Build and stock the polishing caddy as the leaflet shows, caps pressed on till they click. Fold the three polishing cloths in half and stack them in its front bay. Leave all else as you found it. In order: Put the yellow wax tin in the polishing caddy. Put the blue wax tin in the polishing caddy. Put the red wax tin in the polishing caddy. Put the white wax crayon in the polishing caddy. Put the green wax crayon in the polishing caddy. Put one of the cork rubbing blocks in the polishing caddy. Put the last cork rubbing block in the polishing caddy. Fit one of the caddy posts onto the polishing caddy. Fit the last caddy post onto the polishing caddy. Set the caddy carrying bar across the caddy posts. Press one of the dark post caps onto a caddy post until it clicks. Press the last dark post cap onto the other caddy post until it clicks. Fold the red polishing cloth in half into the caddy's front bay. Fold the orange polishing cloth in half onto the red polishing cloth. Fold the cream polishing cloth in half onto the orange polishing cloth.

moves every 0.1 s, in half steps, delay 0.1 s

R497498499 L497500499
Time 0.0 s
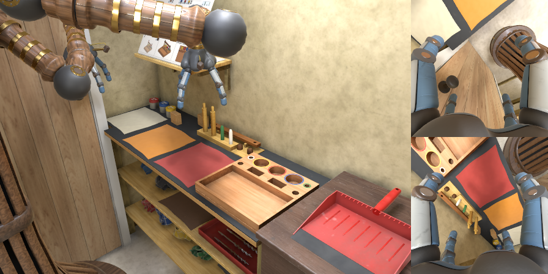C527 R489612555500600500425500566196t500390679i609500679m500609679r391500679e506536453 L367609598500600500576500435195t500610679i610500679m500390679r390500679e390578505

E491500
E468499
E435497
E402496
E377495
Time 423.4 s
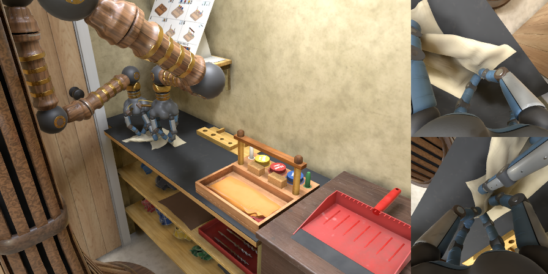C527 R447669588497600503580500559000t500493677i542500679m500513681r467500679e495578494 L412678619502600498422501438000t500510678i640500662m500490680r359500661e351620536

Li492500505r508500505
Li492500505r508500505
Li492500505r508500505
Li493500504r506500504
Li493500504r506500504
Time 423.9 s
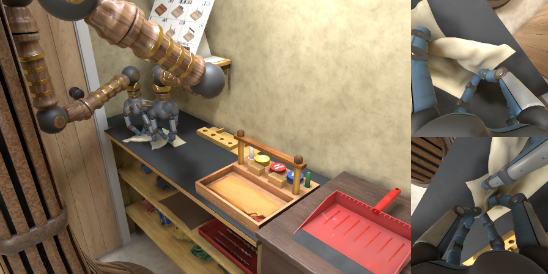C527 R447669588497600503580500559000t500493677i542500679m500513681r467500679e495578494 L412678619502600498422500438000t500510678i629500669m500490680r370500669e351620536

Li493500504r506500504
Li494500503r506500504
Li495500503r507500504
Li495500503r507500504
hold
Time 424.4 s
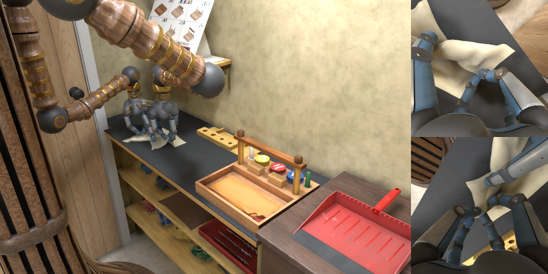C527 R447669588497600503580500559000t500493677i542500679m500513681r467500679e495578494 L412678619502600498422500438000t500510678i620500675m500490680r379500675e351620536

Li497500502
hold
L498500496
L500498497
L500494497
L499490499
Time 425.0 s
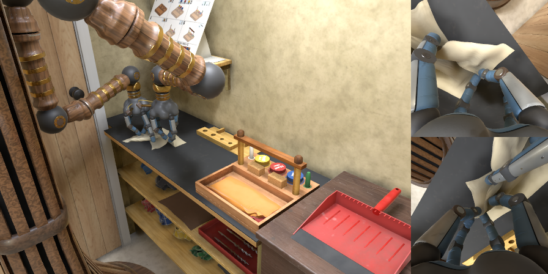C527 R447669588497600503580500559000t500493677i542500679m500513681r467500679e495578494 L412678619502600498422500438000t500510678i616500677m500490680r384500677e351620536

L500486500
L500486500
L501486499
L501486499
L501484499
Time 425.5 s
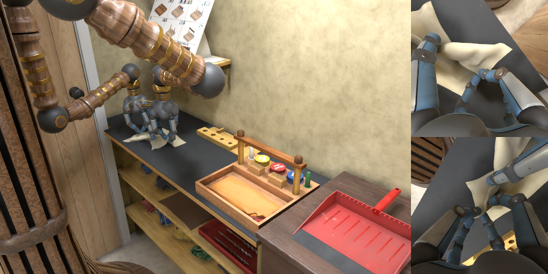C527 R447669588497600503580500559000t500493677i542500679m500513681r467500679e495578494 L412675620502600498422500438000t500510678i616500677m500490680r384500677e351620536

L500486500
L500486500
L499486499
L500488497
L500490497
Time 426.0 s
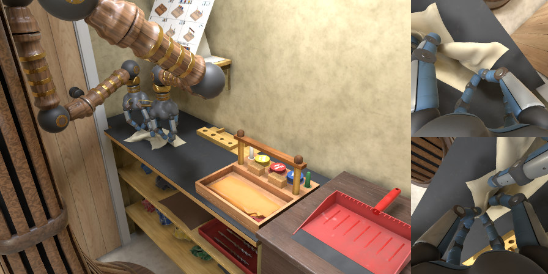C527 R447669588497600503580500559000t500493677i542500679m500513681r467500679e495578494 L412671620502600498422500438000t500510678i616500677m500490680r384500677e352620537

L501490499
L500492500
hold
L500496497
hold
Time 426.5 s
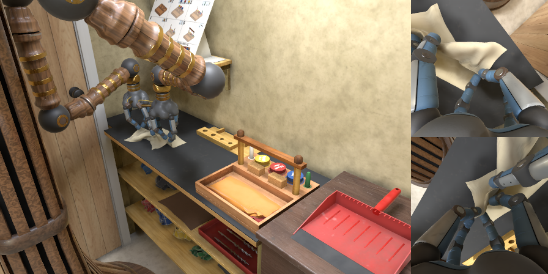C527 R447669588497600503580500559000t500493677i542500679m500513681r467500679e495578494 L412670620502600497422500438000t500510678i616500677m500490680r384500677e353620538

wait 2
Li502500499r498500498
Li491500504r509500504
hold
Li491500504r509500504
Li491500503r509500503
Li491500503r509500503
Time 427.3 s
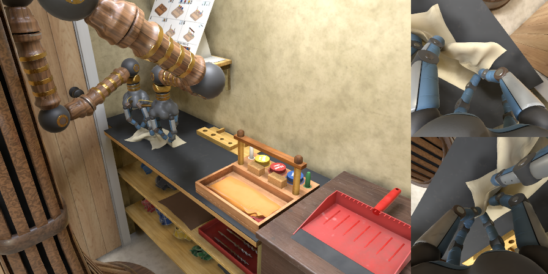C527 R447669588497600503580500559000t500493677i542500679m500513681r467500679e495578494 L412670620502600497422500438000t500510678i608500681m500490680r392500681e353620538

Li491500503r509500503
Li491500503r509500503
Li490500502r510500502
Li490500502r510500502
Li490500502r510500502
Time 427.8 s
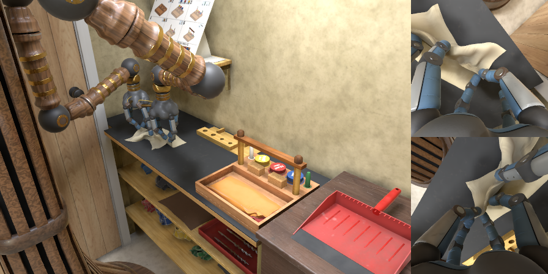C527 R447669588497600503580500559000t500493677i542500679m500513681r467500679e495578494 L412670620502600497422500438000t500510678i596500685m500490680r405500685e353620538

Li490500502r510500502
Li490500501r510500501
Li490500501r510500501
Li490500501r510500501
Li490500501r510500501
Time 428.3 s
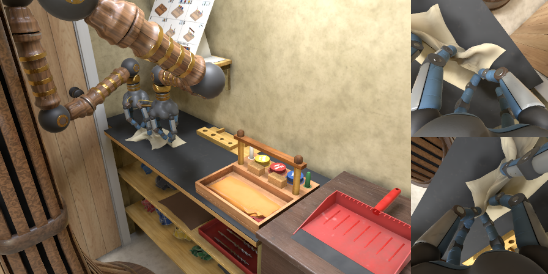C527 R447669588497600503580500559000t500493677i543500679m500513681r467500679e495578494 L412670620502600497422500438000t500510679i581500687m500490680r420500687e353620538

Li490500500r510500500
Li491500500r509500500
Li492500500r507500500
Li493500500r506500500
hold
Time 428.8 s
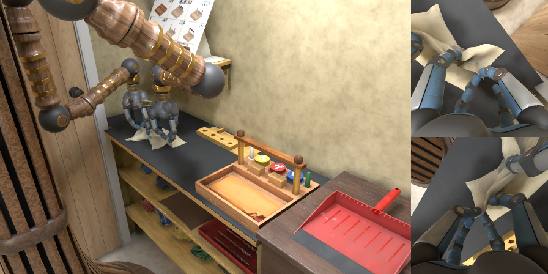C527 R447669588497600503580500559000t500493677i543500679m500513681r467500679e495578494 L412670620502600497422500438000t500511679i568500687m500492679r433500688e353620538

Lr503500499
Li498500499
Li498500499r502500499
Li498500499r502500499
R498492496501500499500 L499492499501500499500i497500499r503500499
R500486494 L499486499i497500499r503500499
R498478493503502497500 L497478497503502497500i497500499r503500499
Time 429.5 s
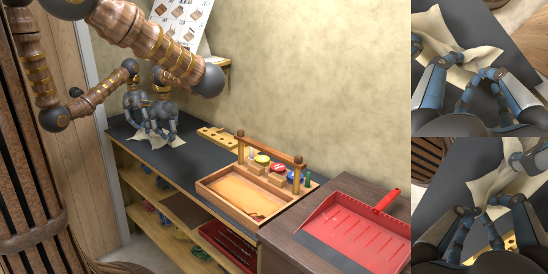C527 R447669588498600504580500559000t500493677i543500679m500513681r467500679e496578494 L412669620503600498422501438000t500511679i561500686m500491679r440500686e352620538

R500472492504502496500 L497472497504502496500i497500499r503500499
R501466490505502494500 L497466497507502496500i497500499r503500499
R500462489507502496500 L498462496507502496500i497500499r503500499
R498460487508502494500e517488494 L500458494507502493500i497500499r503500499
R500460489507502493500 L500458494507502493500i497500499r503500499
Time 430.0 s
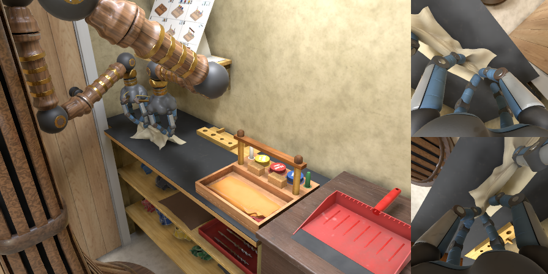C527 R447661586501600508581494558000t500493677i543500679m500513681r467500679e499577491 L412661620506600502421506439000t500510679i557500685m500491679r444500685e351620536

R502460489507502493500 L503460494507504493500i497500499r503500499
R502460486507504493500 L505462491507504493500i497500499
R504462481508504491500 L505462488508502491500i497500499r502500499
R506464479508502491500 L508462486508502491500i497500499r502500499
R509464478508502491500e518486489 L512464484510504493500i497500499r502500499
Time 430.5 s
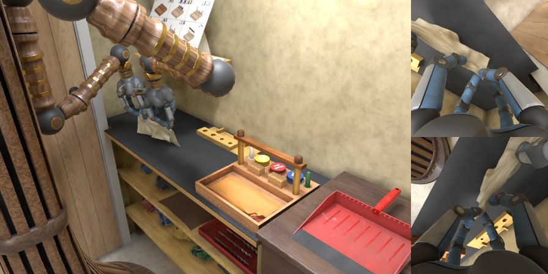C527 R448650583509598515582484555000t500493677i543500679m500513681r467500679e503575488 L413651619514599509420516442000t500510678i553500683m500490680r448500683e348621533

R511466477507504490500 L514466483510504493500r502500499
R511468477507504493500 L512468481508502491500i498500499r502500499
R512470476507504493500 L515468481507502490500i498500499r502500499
R515472473508504491500 L519472477508504491500r502500499
R516476468507504490500 L520476472507504493500i498500499r502500499
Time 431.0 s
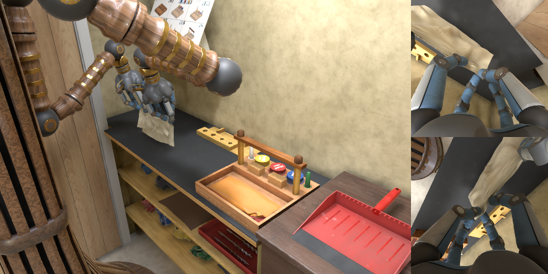C527 R451641578517596522582474551000t500493677i543500679m500513681r467500679e507573484 L417641615522596516420527446000t500509678i549500682m500490680r451500682e345620529

R519480468505504491500e518490478 L520478472507504493500i498500499r502500499
R519482468504502493500e519490477 L522482474507504493500r502500499
R522484468505502494500e519492474 L523486472505502494500i498500499r502500498
R522486468505502494500e519492471 L526486472504502493500i498500499
R522488468503504494500e517492472 L524486471504504493500r501500499
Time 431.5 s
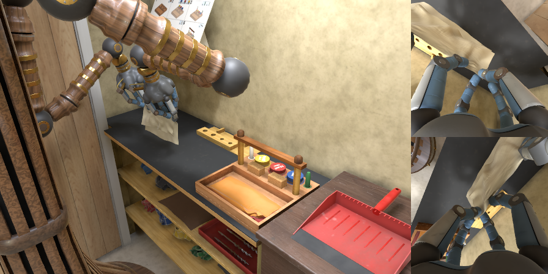C527 R456636570525593528581465547000t500493677i543500679m500512681r467500679e512571477 L423636608529593521421536451000t500509678i547500681m500490680r454500680e341620525

R522490468503504494500 L524488471504504496500i498500499
R520494470 L523492472503502497500
R519494474503502497500 L519494477503502497500i499500499
R515496481 L515498481
R509498484500502497500 L512498484503500497500
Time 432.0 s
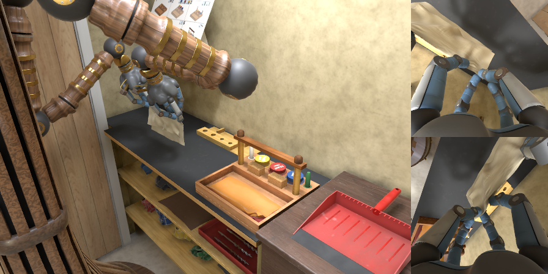C527 R463633562529591530581460543000t500493677i543500679m500512681r467500679e516570468 L430634601533591523421540454000t500509678i545500679m500490680r455500679e339619523

R508500488 L508498488
R505498491 L504498493
L501500496499502499500
hold
R499500499501500499500
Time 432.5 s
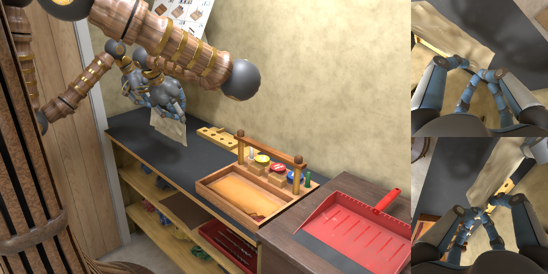C527 R465633559530591530581459543000t500493677i543500679m500512681r467500679e517569465 L433634599534591524421542455000t500509678i545500679m500490680r455500679e338619523

hold
L499498499
hold
hold
R497498500
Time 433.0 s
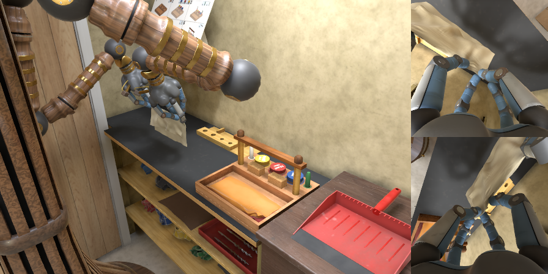C527 R465633560531590530580458542000t500493677i543500679m500512681r467500679e517570465 L433634599535591524421542455000t500509678i545500679m500490680r455500679e338619523

L497500500
hold
hold
hold
hold
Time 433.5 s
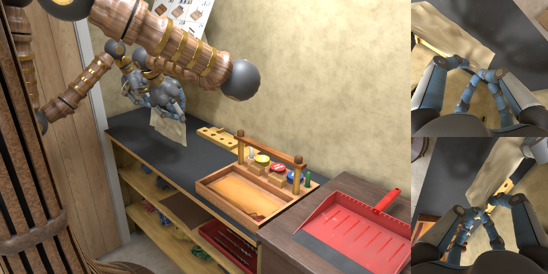C527 R465633560531590530580458542000t500493677i543500679m500512681r467500679e517570466 L432634599535591524421542455000t500509678i545500679m500490680r455500679e338619523

hold
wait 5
R503502500 L504500501
R509504503501500499500e506492497 L509504505501500499500
R516508507e508490497 L516508509503500497500
R520510511503500497500 L520510511503500497500
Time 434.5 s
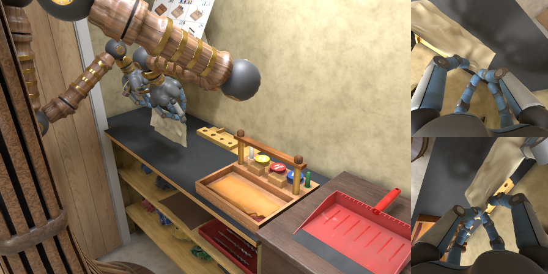C527 R466634560531590531580458542000t500493677i543500679m500512681r467500679e517569465 L433634600535591524421542455000t500509678i545500679m500490680r455500679e339619523

R526516513 L524514512503500497500
R529520513 L529518513
R530522512501500499500 L529522513501500499500
R529524510e505496488 L529524513
R530526509e507494490 L527526509
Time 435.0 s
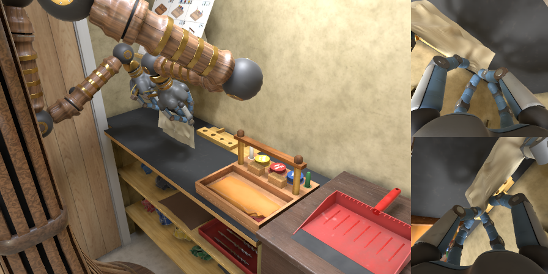C527 R473639564532589532580456542000t500493677i543500679m500512681r467500679e518569464 L441639604536590525422544455000t500509678i545500679m500490680r455500679e342620526

R527528506e504498490 L524528506500500500500
R516530501497500503500e501504490 L516532501497500503500
R505534494496500507500e498506490 L507534496496500504500
R494534489496500507500 L494534489495500506500
R487532485493500507500 L485532484495500509500
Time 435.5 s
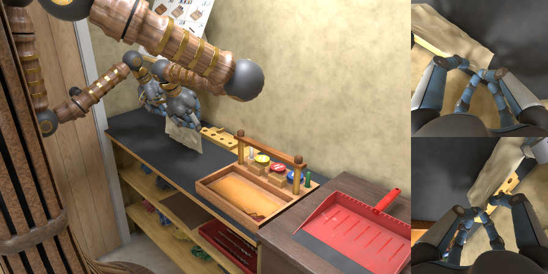C527 R479647565530590530581459542000t500493677i543500679m500512681r467500679e519569461 L447648605534591524421542455000t500509678i545500679m500490680r455500679e345620528

R480530481490500510500 L480530481493500510500
R477528481492500512500 L478528482490500510500
R477528481492500512500 L477528481490500510500
R477526481490500510500 L477526481492500512500
R477526481492500509500e494508500 L477526481493500510500
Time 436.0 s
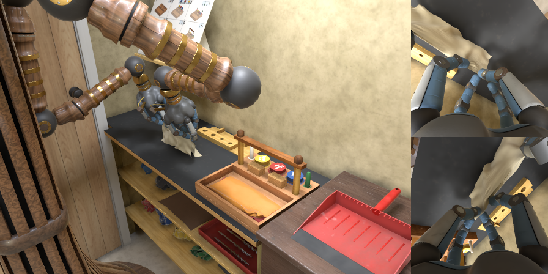C527 R474656561522595524584470545000t500493677i543500679m500512681r467500679e516573459 L442657600526595517418531452000t500509678i545500679m500490680r455500679e344620527

R477526481492500509500e496506499 L477526481492500509500
R477526481493500510500e494510497 L475528480492500509500
R477528481493500510500 L475528480492500509500
R477528481493498507500 L477528481492500509500
R475526480493498507500 L477526481493500510500
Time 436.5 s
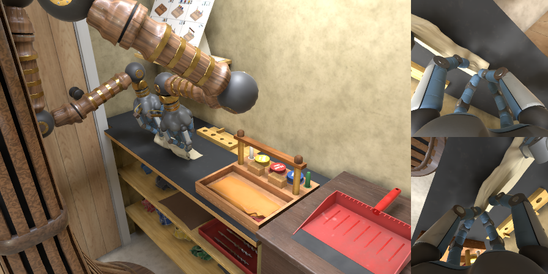C527 R467664555513598517586480547000t500493677i543500679m500512681r467500679e514576458 L435665595518598510416520450000t500509678i545500679m500490680r455500679e342620526

R477526478492500509500 L475526480493500510500
R478524480492502512500 L475524480492500509500
R477520481492500512500 L478520482492500509500
R480516484492500509500 L480518484493500510500
R484514488493500507500e496502504 L483514486495500509500
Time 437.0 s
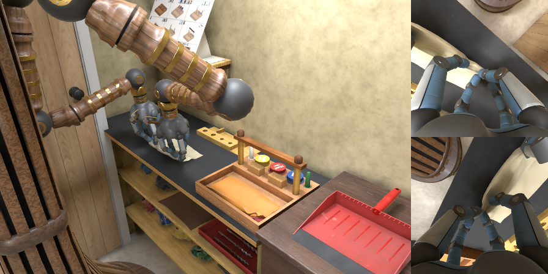C527 R461671550504599509587492548000t500493677i543500679m500512681r467500679e512580457 L428672590509600503414509449000t500509678i545500679m500490680r455500679e341620525

R487510491495500506500e497500503 L487510491495500506500
R491506492496500504500e499500501 L491506492496500504500
R493504493 L493504493497500503500
R496502496
hold
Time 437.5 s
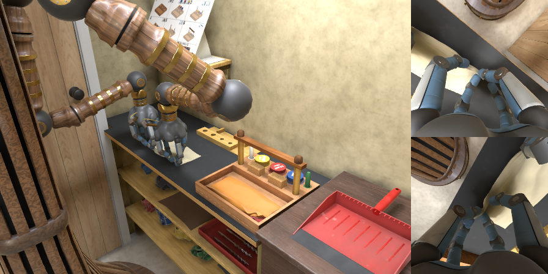C527 R458674547499600505588498548000t500493677i543500679m500512681r467500679e511580457 L425675587503600499414502449000t500509678i545500679m500490680r455500679e341620525

hold
hold
R499498499500502500500t500496502i525500506m500499498r477500506 L499500499503500497500
Rt500489502i595500485m499505497r397500486 L497500497505500494500
R499498499501502501500t500481502i591500484m499512497r400500485 L497498497507500493500
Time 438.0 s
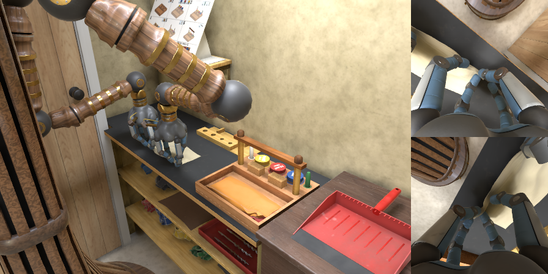C527 R458674547499600505588498548001t500491678i555500683m500512680r456500683e510581457 L425675587505600500414504449000t500509678i545500679m500490680r455500679e340620524

R499498499500504503500t500480500m500518499 L497498497507500490500
R499500499499504501500t500485500i522500487m500517501r475500487 L497498497507500490500
R500500500500504500500i514500489r485500489 L497500497508500491500
R500498500500504500500r488500491 L499500499508500491500
R500496500500504500500 L497500497508500491500
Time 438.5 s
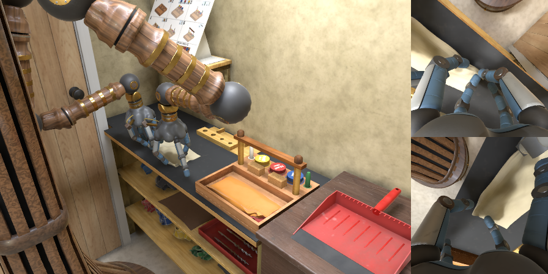C527 R458674547498600505590500545043t500468679i641500662m500531678r361500663e510581456 L425675587513599506415514449000t500509678i545500679m500490680r455500679e335618520

R499496499 L497498497507500493500
R499494499500502500500 L496500496505500491500
R499492499500504500500 L497500497507500490500
R499490499500504500500 L496498499508500491500
R499490499500504500500
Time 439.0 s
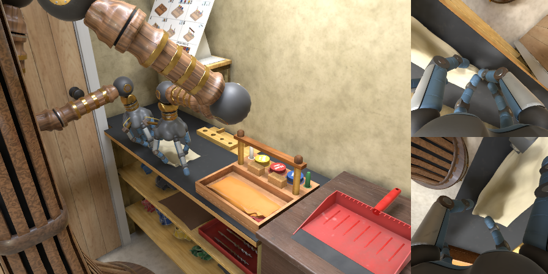C527 R458673547498600505591500542044t500468679i646500658m500532679r354500658e510582456 L425675587521597512416524451000t500509678i545500679m500490680r455500679e329617515

R499490499
R499492499501502501500
R499492499
R499494499500500500500
hold
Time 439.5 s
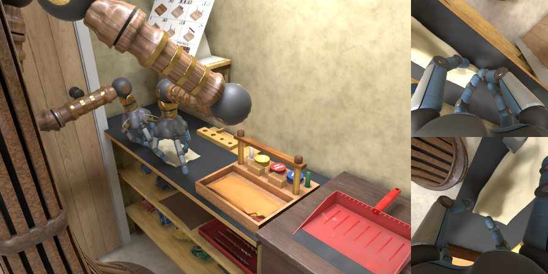C527 R458671547497600505592500540044t500468679i646500658m500532679r354500658e510582455 L425675587522597514417526451000t500509678i545500679m500490680r455500679e327616514

hold
R500500500t500497500m500503500
R501500501m500504500
R500502503t500497500
R500504503
R500508503
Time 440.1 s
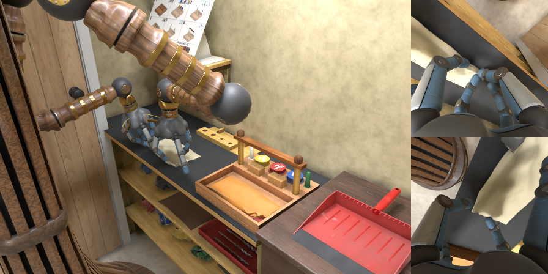C527 R458671548498600505592500540050t500465679i646500658m500535679r354500658e510582455 L425675587522597514417526451000t500509678i545500679m500490680r455500679e327616514

R502510504
R500510503
R499510501
R497512500
R499512499e500500506
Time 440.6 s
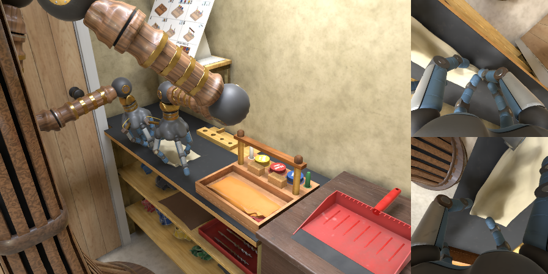C527 R459674549498600505592500540052t500464679i646500658m500536679r354500658e509583456 L425675587522597514417526451000t500509678i545500679m500490680r455500679e327616514

R499510499
R499508499
R499506499
R500504497
R499502499
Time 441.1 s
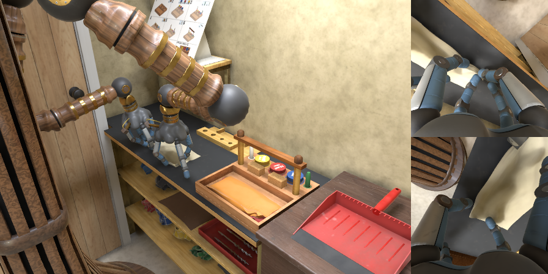C527 R458677549498600505592500540052t500464679i646500658m500536679r354500658e509583457 L425675587522597514417526451000t500509678i545500679m500490680r455500679e327616514

R499502499
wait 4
R499500499
hold
R499500499
R499500499
hold
R499500499
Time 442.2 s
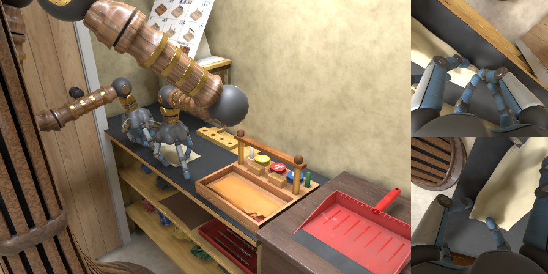C527 R458678549498600505592500540052t500464679i646500658m500536679r354500658e508584456 L425675587522597514417526451000t500509678i545500679m500490680r455500679e327616514

hold
R497500500
hold
R499500499
hold
Rm501500501
hold
R497500497
R496500496
R494500495
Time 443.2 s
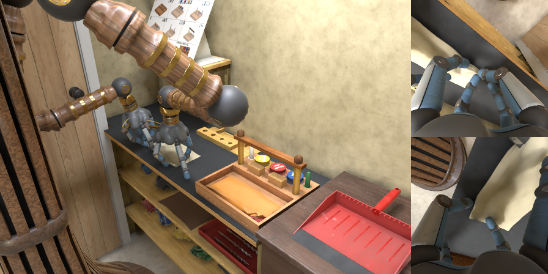C527 R458678549498600505592500540052t500464679i646500658m500536679r354500658e508584456 L425675587522597514417526451000t500509678i545500679m500490680r455500679e327616514

R491502495
R491502495
R493500493
R493500493m499498499
R493502493
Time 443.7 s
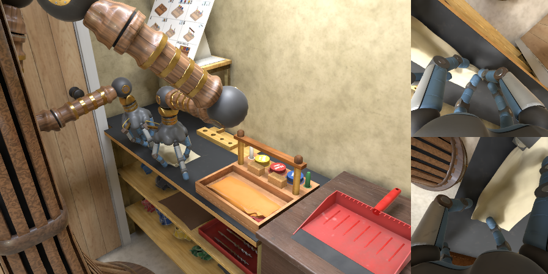C527 R457678548498600505592500540053t500464679i646500658m501537680r354500658e508584456 L425675587522597514417526451000t500509678i545500679m500490680r455500679e327616514

Rm499497499
R496500496
hold
hold
hold
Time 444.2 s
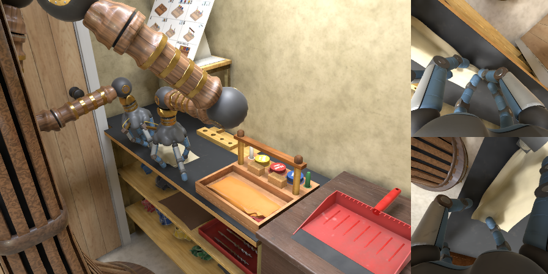C527 R456678547498600505592500540052t500464679i646500658m500535679r354500658e508584455 L425675587522597514417526451000t500509678i545500679m500490680r455500679e327616514

Rt500505500m500495500
hold
R498500496t500505500m500495500
R497500494t500505500m500494500
R497500494t500505500m500494500
R496500496t500505500m500494500
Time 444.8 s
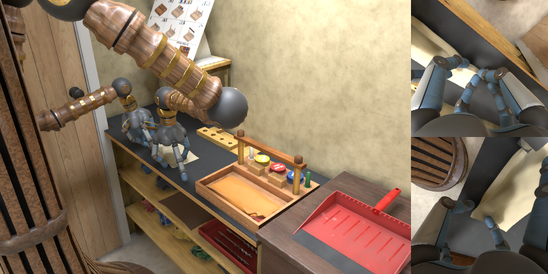C527 R456678546498600505592500540040t500471679i646500658m500531679r354500658e508584455 L425675587522597514417526451000t500509678i545500679m500490680r455500679e327616514

R496500496t500505500m500493499
R497500494t500505500m500493499
Rt500505500m500494500
R498500496t500505500m499495500
R497500494t500505500m499494500
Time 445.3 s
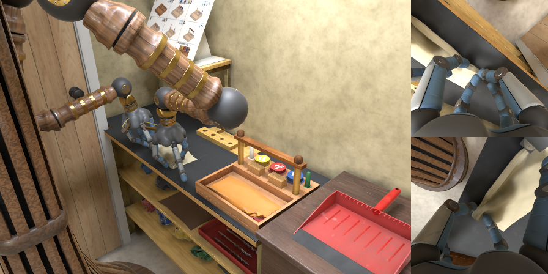C527 R456678546498600505592500540024t500479679i646500658m501523679r354500658e508585454 L425675587522597514417526451000t500509678i545500679m500490680r455500679e327616514

Rt500506500m499494500
R498500496t500506500m500494500
R497502494t500506500m500494500
Rt500506499m500493499
R497500494t500506499m499496499
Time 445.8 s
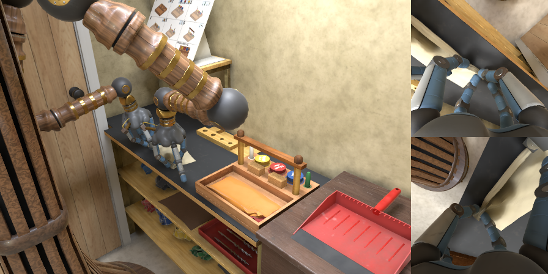C527 R455678545498600505592500540009t500488679i646500658m501516680r354500658e508585453 L425675587522597514417526451000t500509678i545500679m500490680r455500679e327616514

Rt500506499m499500499
R499502499t500505500
Rt500505500
Rt500506501
Rt500505497i499500501m499492496r501500500
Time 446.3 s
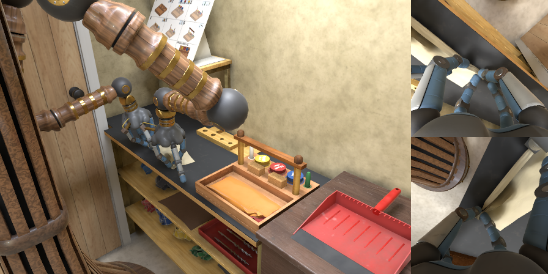C527 R455678544498600505592500540002t500494680i646500658m501515679r354500658e508585453 L425675587522597514417526451000t500509678i545500679m500490680r455500679e327616514

Rt500511492i493500506m499483491r504500504
Rt500515488m499476486r508500506 L500500500
Rt500515489i492500506r508500506
Rt500515490i492500506r508500506
Ri492500506m499479488r508500506
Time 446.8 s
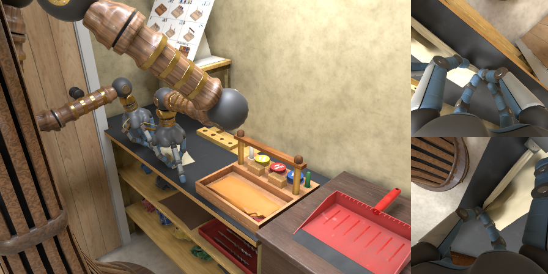C527 R455678544498600505592500540000t500495679i638500664m501513678r363500664e508585453 L425675587522597514417526451000t500509678i545500679m500490680r455500679e327616514

Ri492500505r508500505
R499498499i492500505r508500505 L499498499
Ri492500505r508500505
R499496499500500497500i492500505r508500505 L499496499
R499492499501498496500i491500505r509500505 L499494499
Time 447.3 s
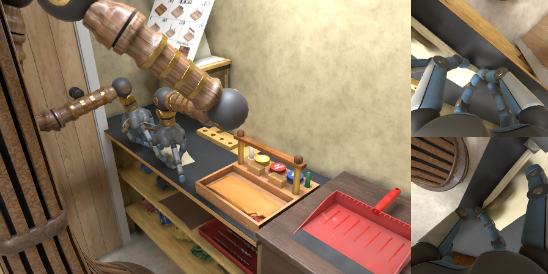C527 R455678544498600505592500540000t500494679i626500672m501512678r374500672e508585453 L425675587522597514417526451000t500509678i545500679m500490680r455500679e327616514

R496490499501498496500r508500504 L499492499
R497488500501498496500i495500502 L499492499
R497486500503498494500i496500501r504500502 L499492499
R497486500503498494500i497500501 L499490499
R497488500501498496500 L499490499
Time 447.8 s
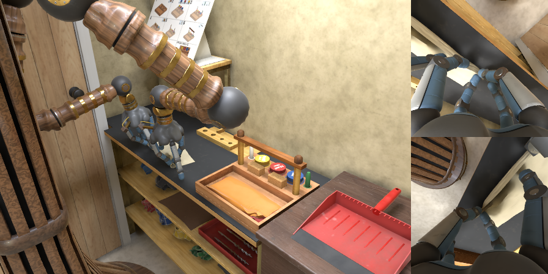C527 R455675544502600507591495542000t500494679i616500676m501512678r383500677e508584454 L425673587522597514417526451000t500509678i545500679m500490680r455500679e327616514

R499488499503498494500 L499492499
R499488499503498494500 L500492500
R499488501501498496500 L500490500
R499488501501498496500 L499490499
R500488500503498494500 L499492499
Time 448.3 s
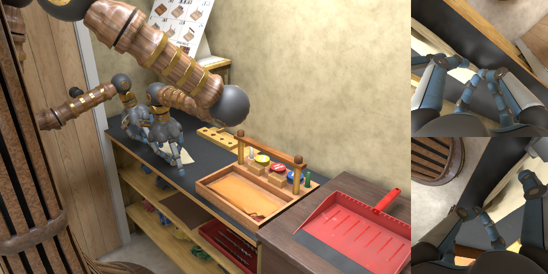C527 R455672545507599508590490543000t500494679i616500677m501512678r384500677e509583455 L425671587522597514417526451000t500509678i545500679m500490680r455500679e328617514

R501486501503498494500 L499492499
R500488503503498494500 L499490499
R500488503503498494500 L499490499
R501490501503498497500e507490507 L499492499
R501492501503498497500 L499494499
